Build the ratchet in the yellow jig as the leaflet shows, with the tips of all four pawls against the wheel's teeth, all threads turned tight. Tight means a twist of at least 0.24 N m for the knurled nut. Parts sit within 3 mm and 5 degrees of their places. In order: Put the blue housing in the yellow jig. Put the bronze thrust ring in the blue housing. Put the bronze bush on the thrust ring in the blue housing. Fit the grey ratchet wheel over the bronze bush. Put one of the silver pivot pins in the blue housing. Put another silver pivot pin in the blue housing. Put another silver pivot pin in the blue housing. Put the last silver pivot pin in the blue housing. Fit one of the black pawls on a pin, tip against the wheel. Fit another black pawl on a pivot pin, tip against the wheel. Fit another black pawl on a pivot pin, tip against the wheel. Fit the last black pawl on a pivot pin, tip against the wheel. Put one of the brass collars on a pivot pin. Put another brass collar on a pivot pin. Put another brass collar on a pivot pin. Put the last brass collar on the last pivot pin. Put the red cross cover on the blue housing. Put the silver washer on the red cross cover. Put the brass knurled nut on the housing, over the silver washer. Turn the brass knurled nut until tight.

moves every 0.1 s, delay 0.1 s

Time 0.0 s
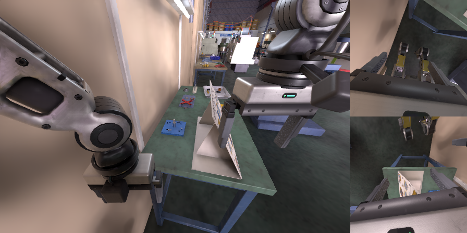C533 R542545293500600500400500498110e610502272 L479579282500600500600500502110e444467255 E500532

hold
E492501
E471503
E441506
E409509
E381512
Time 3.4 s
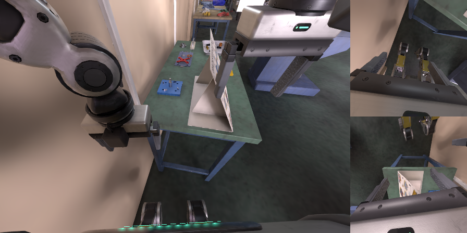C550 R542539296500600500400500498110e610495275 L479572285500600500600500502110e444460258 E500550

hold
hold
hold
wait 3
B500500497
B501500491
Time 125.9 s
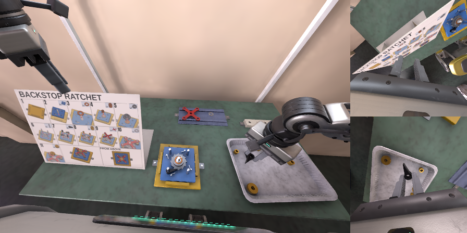C551 R567602289502600500445501584019e630529254 L432546310499600500564500423030e382508261 E504550

R446500509500518501500
R446500509501518501500
R446500509501517500500
R446500509500517500500
R446501509500517501500e453506536
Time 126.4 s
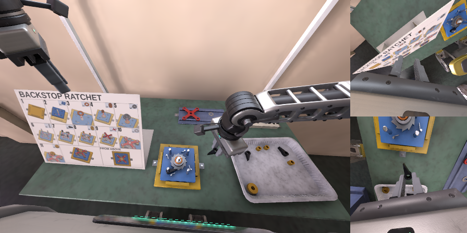C551 R537602294501600500475500597019e609530284 L432546310499600500564501423030e382508261 E504550

R450504508501516501500e453505529
R462509506500513500500
R476513504500510500500
R490509502
R498503501
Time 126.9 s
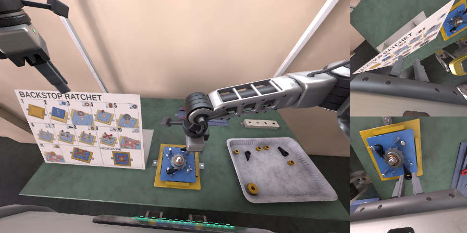C551 R517606297501600499499501600019e587535298 L432546310500600500564500423030e382508261 E504550

R500500500
hold
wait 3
R500501500500501501500
R501501500500502501500
R501502500
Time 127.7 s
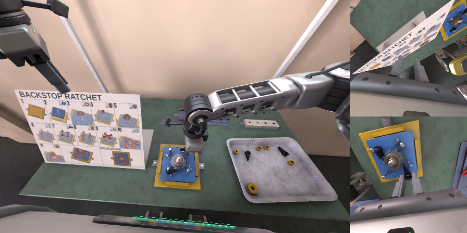C551 R517606297500600500500500600019e587535298 L432546310500600500564500423030e382508261 E504550

R501503500500501500500
R501504500
R500505500
R500506500
R500506500
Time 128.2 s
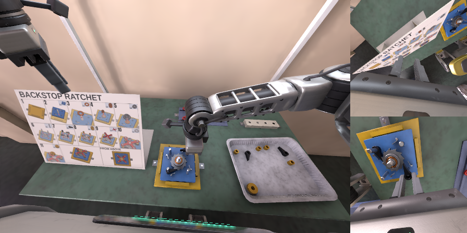C551 R517609297500600500501500600019e587536298 L432546310500600500564500423030e382508261 E504550

R500505500
R500505500
R500505500
R500505500
R500505500
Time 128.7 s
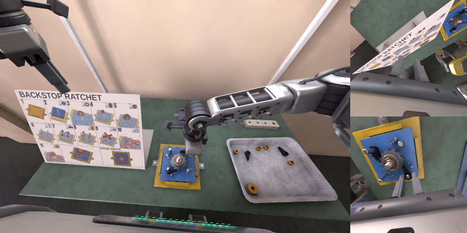C551 R517612297500600500501500600019e587538298 L432546310500600500564500423030e382508261 E504550

R500506500
R500506499
R500505499
R500505500
R500506501
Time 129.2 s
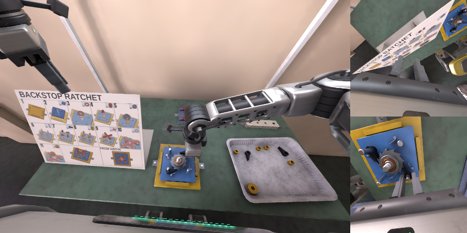C551 R517615297500600500501500600019e587540298 L432546310500600500564500423030e382508261 E504550

R500505500
R500503500
R500502500500499500500
R500502500500498500500
R500502500500498500500
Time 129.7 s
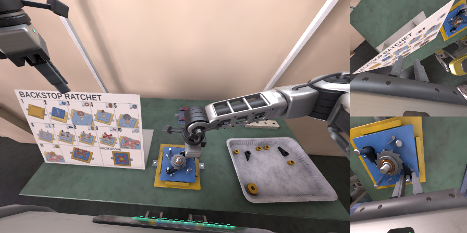C551 R517617297500600500500500600019e586541297 L432546310500600500564500423030e382508261 E504550

R500501500500498500500
R500501500500498500500
R500501500500498500500
R500501500500498500500
R499501500500498500500
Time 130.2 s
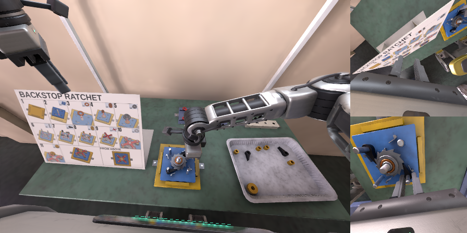C551 R517618297500600500497500600019e586542297 L432546310500600500564500423030e382508261 E504550

R499502500500498500500
R500502500500498500500
hold
hold
R500500500500500500510
R500500500500500500507
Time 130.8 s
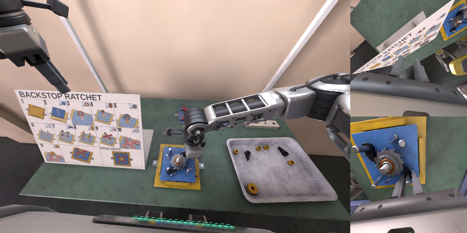C551 R517618297500600500494500600019e586542298 L432546310500600500564500423030e382508261 E504550

hold
hold
R500498500
R500486500
R501472500
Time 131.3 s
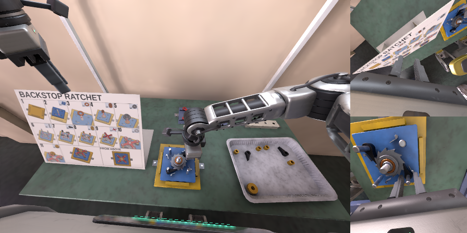C551 R517617297500600500494500600026e586542298 L432546310500600500564500423030e382508261 E504550

R504466500500502500500
R510468500500504500500
R527477500500510500500
R543488501500515500500
R552495501500518500500e548491469
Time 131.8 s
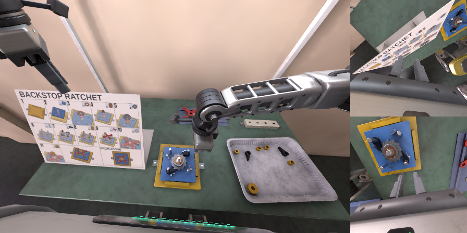C551 R526602297500600500505500600026e594533295 L432546310500600500564500423030e382508261 E504550

R554498500500519500503
R554499500500518500500
R554500501499518499500
R555501501499519499500
R554500501500519500500
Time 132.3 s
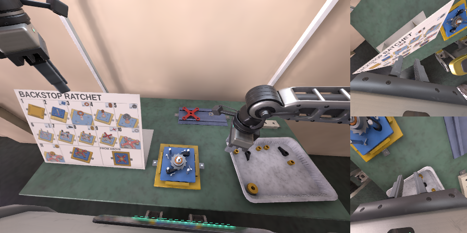C551 R555601298500600500539500592029e618530274 L432546310500600500564500423030e382508261 E504550

R554500501500518500500
R554500501500518499500
R554501501500518499500
R554500501500518500500
R555500500500519500500
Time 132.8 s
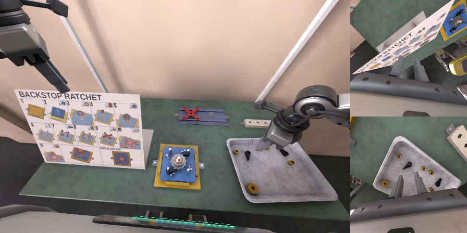C551 R585601299500600500568500573029e631531249 L432546310500600500564500423030e382508261 E504550

R555501501500519499500
R553505501500518499500
R551510501500518500500
R545520501500518500500
R535529501500517499503
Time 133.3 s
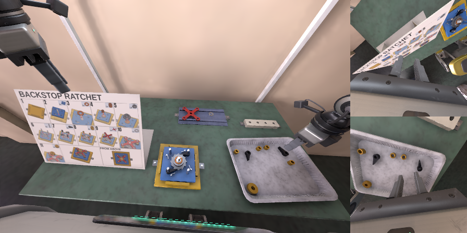C551 R614604300499600500589501545029e634531233 L432546310500600500564500423030e382508261 E504550

R521531500500513499500
R509526500500509499500
R502515500500505500500
hold
R500500500
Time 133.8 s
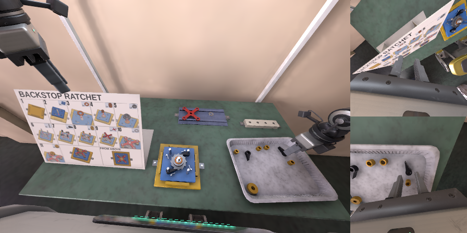C551 R622617300500600500596501528032e634532235 L432546310500600500564500423030e382508261 E504550

hold
hold
R500507500
R501514499501501499500
R501516499
R501514499e500500507
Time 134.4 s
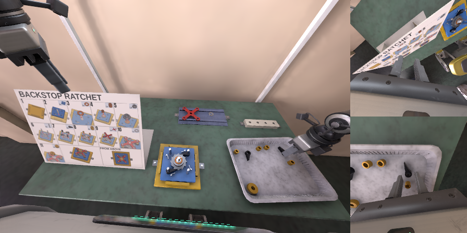C551 R622621300500600500596499527032e634533236 L432546310500600500564500423030e382508261 E504550

R500508500
hold
hold
R500500499500500500469
hold
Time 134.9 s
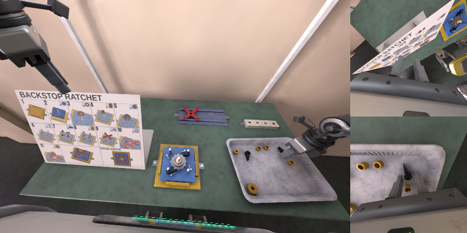C551 R622624300500600501596499527032e633533238 L432546310500600500564500423030e382508261 E504550

R500500500
hold
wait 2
R500486500
R499472500500501500500
R491462498500502500500
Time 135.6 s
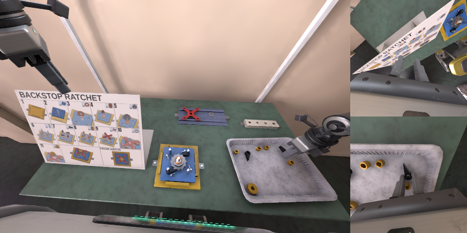C551 R622620299501600501596499527019e633533236 L432546310500600500564500423030e382508261 E504550

R482460497500503500500
R470467495500503500500
R459477492499503500500
R453486491499503500500
R450494491500503500500
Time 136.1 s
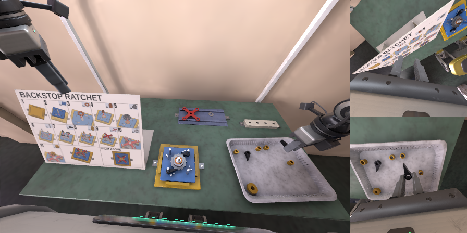C551 R607603296501600500598499522019e634531231 L432546310500600500564500423030e382508261 E504550

R449498490500503501500
R449500490500504501500
R449500491500504500500e496499532 Le500500499
R449500491500503500500e493497539
R449499491500503501500
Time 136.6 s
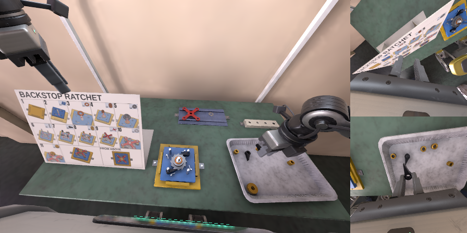C551 R579602291501600501599498516019e633531243 L432546310500600500564500423030e382508261 E504550

R449500490500504501500
R449501490500504500500
R449500490500504500500
R449500491500504501500e466505552
R449500491500504501500e459505551
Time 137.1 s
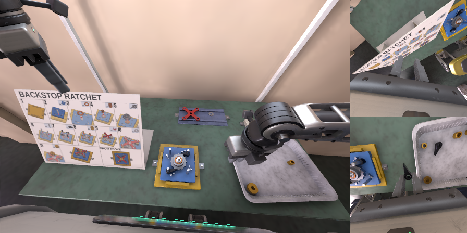C551 R551602285501600501600499509019e622532269 L432546310499600500564501423030e382508261 E504550

R449500490500504500500e454509548
R449500490500503500500e449510543
R449502491500503501500e446510536
R452504491500503501500e446512528
R464509493500503501500e460513517
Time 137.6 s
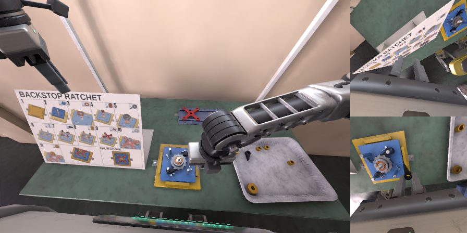C551 R523602279501600501600499503019e596537294 L432546310499600500564501423030e382508261 E504550

R478513495e474512508
R490509498
hold
R500500500500501500500
hold
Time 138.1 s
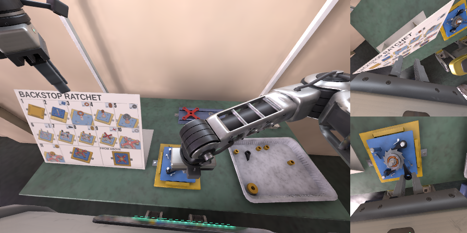C551 R515606278500600501600500501019e583541299 L432546310500600500564500423030e382508261 E504550

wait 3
R501501500
R501503500499500500500
R500505500
R500506500
R500506500
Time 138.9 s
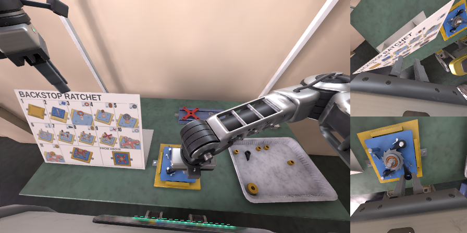C551 R515607278501600500600499500019e583542298 L432546310500600500564500423030e382508261 E504550

R500505500
R500505500
R500506500
R500506500
R500505500
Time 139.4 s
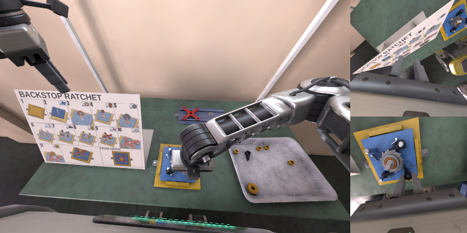C551 R515611278501600500600499500019e583544298 L432546310500600500564500423030e382508261 E504550

R500505500
R500505500
R500505500
R500506500
R500506500
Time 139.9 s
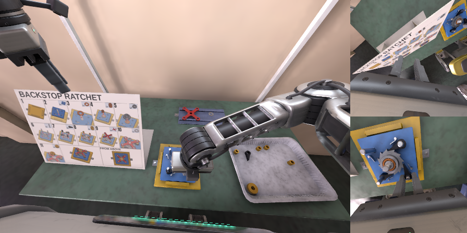C551 R515614278501600500600499500019e583546298 L432546310500600500564500423030e382508261 E504550

R500505500
R500504500
R500504500
R500503500500499500500
R500502500500498500500
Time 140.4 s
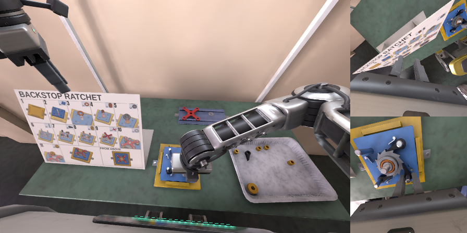C551 R515616278501600500600499500019e583548297 L432546310500600500564500423030e382508261 E504550

R500501500500498500500
R500501500500498500500
R500501500500498500500
R500501500500498500500
R500501500500498500500
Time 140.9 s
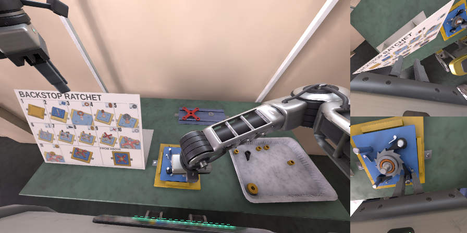C551 R515617278501600500600499504019e583548297 L432546310500600500564500423030e382508261 E504550

R500501500500498500500
R500501500500498500500
R500501500500498500500
R500501500
hold
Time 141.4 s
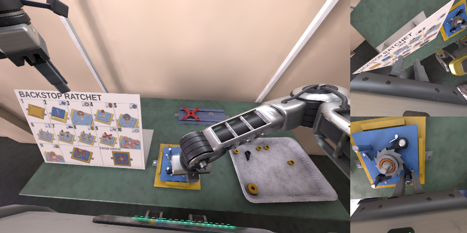C551 R515618278501600500600499508019e583548297 L432546310500600500564500423030e382508261 E504550

hold
R500500500500500500510
R500500500500500500507
hold
hold
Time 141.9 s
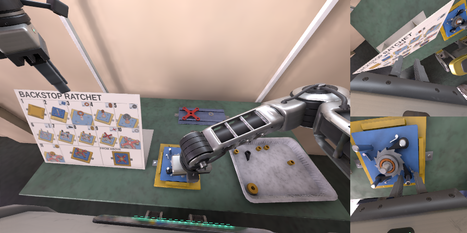C551 R515618278501600500600499508025e583548297 L432546310500600500564500423030e382508261 E504550

R500498500
R500485500
R501472501
R505466502500501500500e507478502
R511468503500502500500e514477499
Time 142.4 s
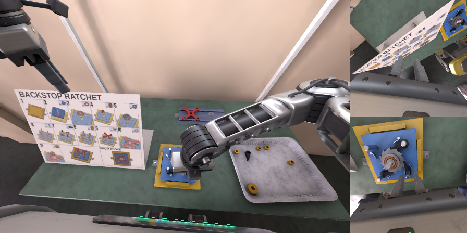C551 R516610278501600500600499508026e583545298 L432546310500600500564500423030e382508261 E504550

R526478509500505500500e532482489
R542488515500508500503e549485477
R551495518500509500500
R552498518500509500500
R552500518500509500500
